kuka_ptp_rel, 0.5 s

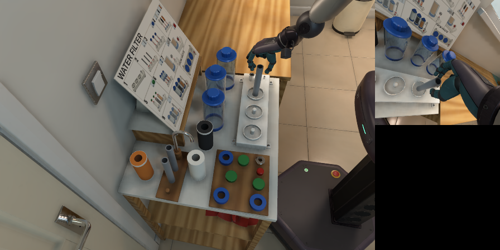R joints 54 30 22 128 -1 -13 -18, 430 -194 175, 1 -1 -100, 95 -32 2, 37, tips 15 21 125, 24 73 126, 7 73 125, -10 41 63, -22 40 57. Torso joints 799. Base. Camera 484 546 868, 19 -54 -82, -98 -20 -9

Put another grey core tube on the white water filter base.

PTP_REL {A1 -13.23, A2 -9.42, A3 -2.70, A4 -3.15, A5 5.28, A6 10.80, A7 2.07}
GRIP(36.7)
SET_thumb({thumb_x 0.1, thumb_y -1.2, thumb_z 0.0})
SET_ring({ring_x 0.1, ring_y -0.8, ring_z 1.8})
SET_little({little_x -0.8, little_y -0.1, little_z 3.0})
